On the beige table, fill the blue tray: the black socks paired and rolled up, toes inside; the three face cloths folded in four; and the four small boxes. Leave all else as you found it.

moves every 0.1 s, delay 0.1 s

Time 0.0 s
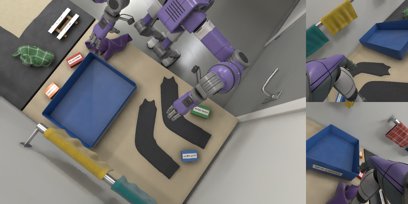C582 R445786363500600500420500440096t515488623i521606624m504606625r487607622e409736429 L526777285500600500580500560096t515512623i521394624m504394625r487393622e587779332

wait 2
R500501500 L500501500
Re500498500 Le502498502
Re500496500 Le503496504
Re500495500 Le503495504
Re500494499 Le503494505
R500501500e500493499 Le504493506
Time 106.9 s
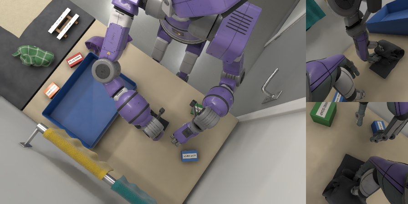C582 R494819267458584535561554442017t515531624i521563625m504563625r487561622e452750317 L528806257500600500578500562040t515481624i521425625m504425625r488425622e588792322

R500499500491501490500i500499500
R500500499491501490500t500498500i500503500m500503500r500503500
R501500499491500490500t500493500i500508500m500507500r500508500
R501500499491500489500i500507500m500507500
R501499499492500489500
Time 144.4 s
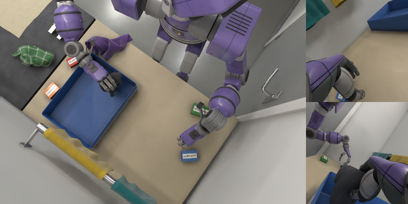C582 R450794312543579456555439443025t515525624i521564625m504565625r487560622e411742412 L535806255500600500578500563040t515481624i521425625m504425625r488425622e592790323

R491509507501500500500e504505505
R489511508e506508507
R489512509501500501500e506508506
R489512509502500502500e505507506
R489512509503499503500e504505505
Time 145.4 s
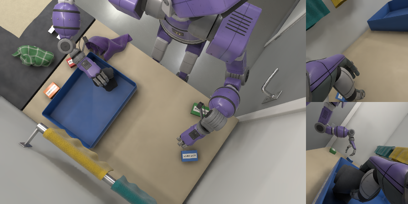C582 R439806321536586464561449440025t515525624i521564625m504565625r487560622e414746416 L535806255500600500578500563040t515481624i521425625m504425625r488425622e592790323

R488510508508498508500
R489510508508498509500
R490511508509498510500
R491510507510498511500
R490509507511497511500
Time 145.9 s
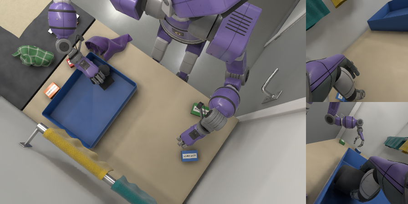C582 R432813326523595479570469436025t515525624i521564625m504565625r487560622e411740413 L535806255500600500578500563040t515481624i521425625m504425625r488425622e592790323

R490509507511497512500
R492508506510498512500
R494507505510498512500
R494507505510498512500
R494507505510498512500
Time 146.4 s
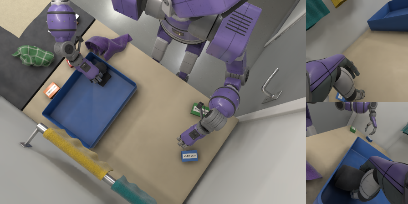C582 R427817330501600499577499436025t515525624i521564625m504565625r487560622e409738410 L535806255500600500578500563040t515481624i521425625m504425625r488425622e592790323

R496506504508499509500
R498503502505499506500
R498501501
hold
R500500500
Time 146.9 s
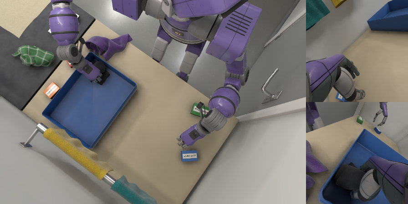C582 R424819332489599509577514438024t515525624i521564625m504565625r487560622e409741408 L535806255500600500578500563040t515481624i521425625m504425625r488425622e592790323

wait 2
R500500500503500503500
R501499500506500507500
R501498499508499510500
R501497498509499512500
R501498498510499513500
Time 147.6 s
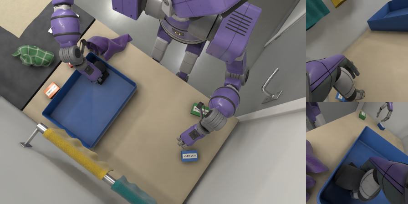C582 R424819332480597516576525440024t515525624i521564625m504565625r487560622e409743406 L535806255500600500578500563040t515481624i521425625m504425625r488425622e592790323

R500498499510500513500
R501498499511500513500
R501498499511499513500
R502499499510499513500
R502500499510500513500
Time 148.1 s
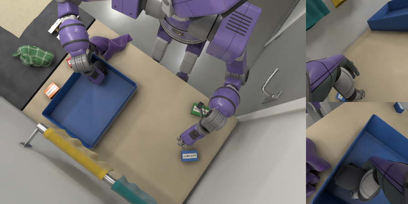C582 R424818332458584534567554448024t515525624i521564625m504565625r487560622e410752397 L535806255500600500578500563040t515481624i521425625m504425625r488425622e592790323

R502500498510500513500
R501500498510500513500
R501500499510500513500
R502500499510500513500
R502500499508500510500
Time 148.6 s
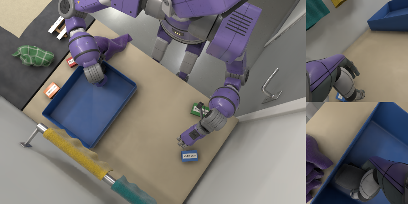C582 R424817332440564547550577460024t515525624i521564625m504565625r487560622e414760385 L535806255500600500578500563040t515481624i521425625m504425625r488425622e592790323

R501500499505500506500
R500500500503500503500
hold
hold
hold
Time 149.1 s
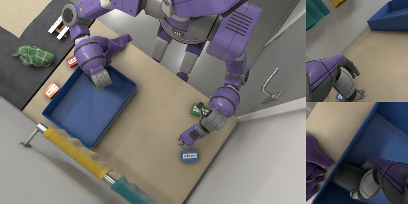C582 R424816332433553553542585468024t515525624i521564625m504565625r487560622e416764379 L535806255500600500578500563040t515481624i521425625m504425625r488425622e592790323

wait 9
R499500501
R497500503500499500500
R495501504
R495501505
R495500505
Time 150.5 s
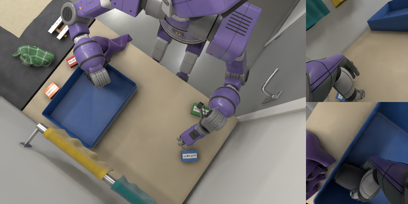C582 R422817333433553552542585468024t515525624i521564625m504565625r487560622e415763380 L535806255500600500578500563040t515481624i521425625m504425625r488425622e592790323

R495500505500499500500
R495500504
R497500502
R500499500497500496500t500499500i500502500m500503500r500503500
R502498499494500492500t500496500i500507500m500507500r500510500
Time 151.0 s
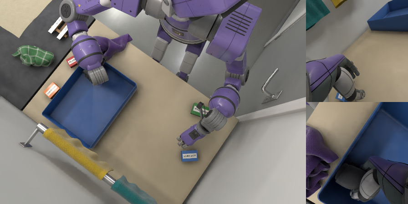C582 R420817335433553551543585468024t515525624i521564625m504565625r487560622e414761383 L535806255500600500578500563040t515481624i521425625m504425625r488425622e592790323

R503498498493500491500t500494500i500510500m500509500r501509500
R503498497493500491500m500507500r500512500
R504498497493500491500
R504498498493500491500m500503500
R503499498493500491500
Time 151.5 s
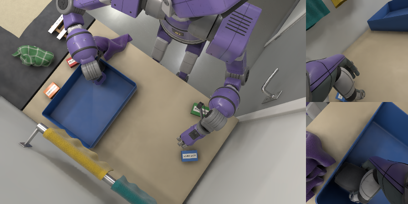C582 R423816334443570543556571458040t515519624i521574625m504574625r487574622e412757389 L535806255500600500578500563040t515481624i521425625m504425625r488425622e592790323

R503499498493500491500t500498500i500502500m500502500r500502500
R503498498493500490500t500492500i500508500m500507500r500508500
R503498498493500490500t500488500i500512500m500511500r500511500
R503499497493500491500
R503499498493500491500i500505500
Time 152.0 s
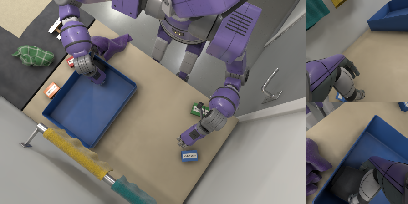C582 R425816332457584533567554450058t515510624i521584625m504583625r487584622e410752396 L535806255500600500578500563040t515481624i521425625m504425625r488425622e592790323

R503498498493500491500
R503498498493500491500
R503499497493500491500
R503499498493500491500
R503499498493501490500
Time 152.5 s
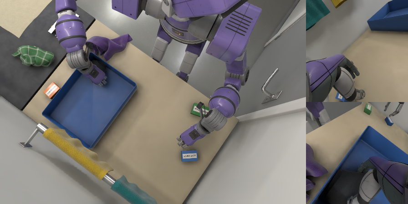C582 R427815330472594521575535444064t515507624i521586625m504586625r487586622e409747401 L535806255500600500578500563040t515481624i521425625m504425625r488425622e592790323

R503498498494500491500t500502500i500498500m500498500r500499500
R502493498496500495500t501506500i500497500m500499500r500495500
R502487499t501512500i500495500m500497500
R501480499t501514499i500493500m500496500r500495500
R502475499t501513499i500492500m500495500r500496500
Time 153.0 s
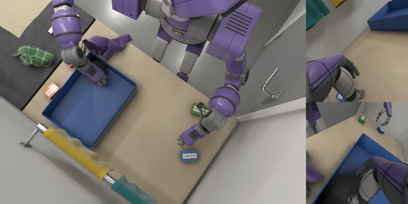C582 R429811329481597514578523441054t515515624i521583625m504584625r487582622e409743405 L535806255500600500578500563040t515481624i521425625m504425625r488425622e592790323

R502474497500502499500t501520496i500487498m500491499r500494500
R502474495499503498500t499493501i500501500m500498500r500499500
R502475491497506497500r500501500
R502478489496509496500
R502487493
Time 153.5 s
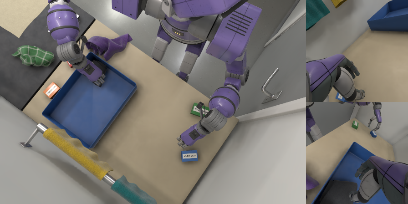C582 R430798326485598512574519436046t515518624i521578625m504579625r487579622e407737405 L535806255500600500578500563040t515481624i521425625m504425625r488425622e592790323

R501496498
hold
R500500500
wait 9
R499496495498504499500 L494495498499500501500t500504500i500496500m500496500r500496500
R498492488497509498500 L487489495498499502500t500505500i500495500m500495500r500495500
R497489483495513497500 L481484493498499503500
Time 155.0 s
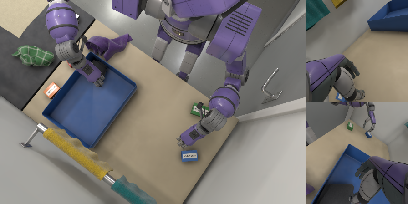C582 R431795324488599510571516431050t515515625i521579625m504580625r487580622e407735406 L534805255500600499578501563041t515481624i521425625m504425625r488424622e592791323

R497487480494515496500 L477482492497499504500
R497485478493516496500 L475480491497499504500
R497485478493517496500 L476480491497499504500
R497486479493517496500 L476480491497499504500
R497485478493517496500 L475480491496499504500
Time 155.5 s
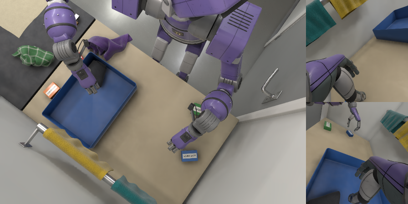C582 R429788314496600503552505415050t515514625i521579625m504580625r487580622e407736405 L524796251494600495576508564050t515485624i521421625m504420625r488420622e583791315

R498484478493516497500 L476479491496499504500
R498484479493516498500 L477479493497499504500
R499484480494517499500 L478479493497499503500
R499483480494517499500 L477478494497499503500
R499482480493517500500 L477477495497499504500
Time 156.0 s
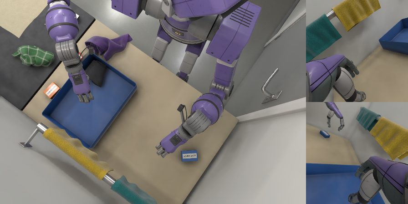C582 R428779301500600490520490402050t515514625i521579625m504580625r487580622e407740402 L509784246487598488574518565050t515485624i521421625m504420625r488420622e573789306

R500481480493517500500 L478477495497499504500
R500481480493517501500 L478477495497499504500e487491484
R500482480493517501500 L479478495497499503500e491489482
R501482480493517501500 L479477496497499503500
R501481480493517501500 L479477496497499503500e488488484
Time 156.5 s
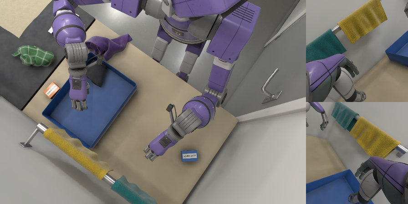C582 R428769290495598478489478403050t515514625i521579625m504580625r487580622e408749392 L497771243481597482571526565050t515485624i521421625m504420625r488420622e564784298

R500481481494517501500 L478477496497499503500e492486482
R500481481494516501500 L479478495497498504500e490487484
R501486485495513501500 L484483496498499503500e491490489
R500491490496509500500 L489488498498500502500e496493492
R500495495 L495493500e499496495
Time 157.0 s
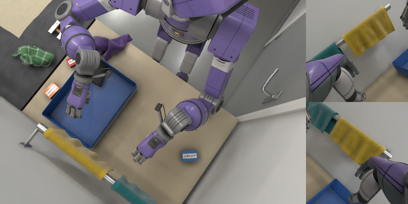C582 R428760280486594470462467414050t515514625i521579625m504580625r487580622e412757375 L486760240477594477568533565050t515485624i521420625m504420625r488420622e558778290

Le501500499
L500500500
hold
R500500500 L499499500
R499493499500501500500 L497493500501499500500
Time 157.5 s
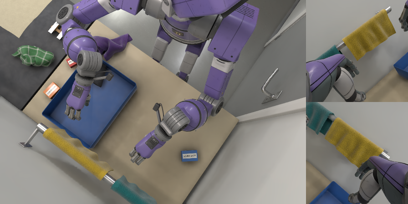C582 R428758278485594469459466416050t515514625i521579625m504580625r487580622e413757372 L485758240476594476568534565050t515485624i521420625m504420625r488420622e558777288

R499485497 L493485500501498499500e494486486
R499477495500502501500 L489477500501498498500e492477479
R498472494500503501500 L488472499502498498500e486472478
R498470494499502500500 L487470499503498499500e486469478
R498469494499502500500 L486469500502497498500e486467479
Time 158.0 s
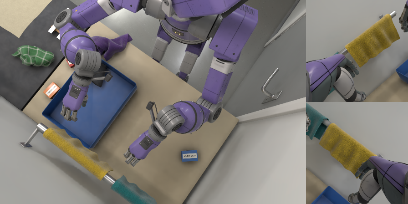C582 R427748276484594469456465417050t515514625i521579625m504580625r487580622e412754365 L480748240479595478567531568050t515485624i521420625m504420625r488420622e553768281

R498469494499503501500 L486469500502497498500e488464479
R498469494 L486469500502498498500e492461480
R498471494500502500500 L487470499502498498500e492462483
R498469494499503500500 L487468500502498499500e490461486
R498470494499503501500 L486470500502498499500e491460488
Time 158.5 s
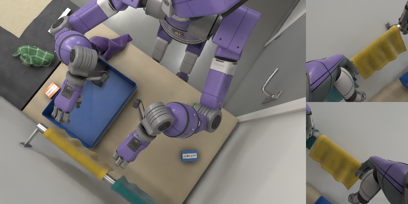C582 R426731273482593469452464420050t515514625i521579625m504580625r487580622e412746354 L473731240483597481564526572050t515485624i521420625m504420625r488420622e547748270

R497470494499502501500 L486470499502498498500e493456490
R495473491500502500500 L484472496503497498500e492454493
R493478487500503500500 L480477492504497497500e490456497
R490486484500503500500 L477486486504498497500e488459501
R487492481500503500500 L475492480505498496500e485462505
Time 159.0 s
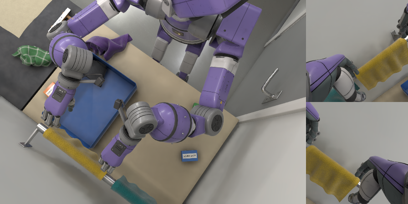C582 R423717268480593470449464422050t515514625i521579625m504580625r487580622e414736344 L463717237489598486562518577050t515485624i521420625m504420625r488420622e542725266

R486498481501502499500 L476497477505498496500e478470509
R485502480501502499500 L475502476505498496500e471476514
R485506480500502500500 L477507478505498497500
R486513481500502500500 L481514482505498497500
R489521484 L488522488503499497500e486493510
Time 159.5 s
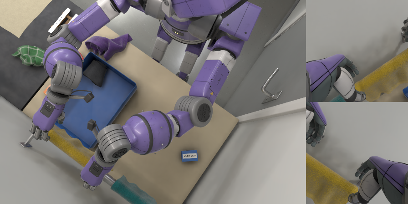C582 R415718257480594472445466424050t515514625i521579625m504580625r487580622e416732340 L451718226497600497559505580050t515485624i521420625m504420625r488420622e529708272

R492525488 L493526494502500498500e496504502
R494522493 L498523497e501510496
R497517495 L499518499
R498506498 L499506500500500500500
L500504500
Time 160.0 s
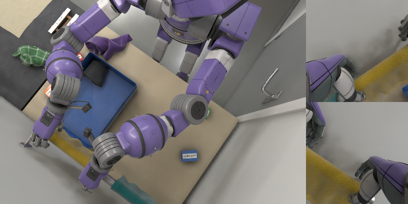C582 R412728252480594472444466424050t515514625i521579625m504580625r487580622e417738340 L449728224500600499559501581050t515485624i521420625m504420625r488420622e526709274

hold
hold
Rt500504500i500497500m500498500r500497500 Lt500496500i500502500m500502500r500503500
Rt500506500i500495500m500495500r500495500 Lt500494500i500505500m500504500r500505500
Rt500506500i500495500r500494500 Lr500505500
Rt500505500i500495500m500496500r500494500 Lt500496500i500504500m500504500r500505500
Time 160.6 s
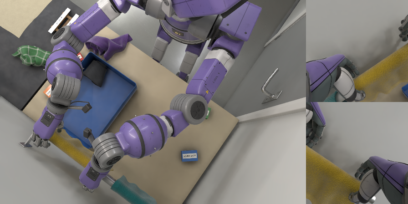C582 R411729252480594472444466424043t515518625i521576625m504577625r487576622e417738341 L449728224500600500559500581043t515481624i521423625m504423625r488424622e525709274

Rt500505500i500495500m500496500r500494500 Lt500497500i500504500m500504500r500505500
Rt500505500i500495500m500496500r500494500 Lt500497500i500504500m500504500r500505500
Rt500505500i500495500m500496500r500494500 Lt500497500i500504500m500504500r500505500
Rt500505500i500495500m500496501r500494500 Lt500497500i500504500m500504500r500505500
Rt500506500i500494500m500496501r500494500 Lt500496500i500504500m500504500r500505500
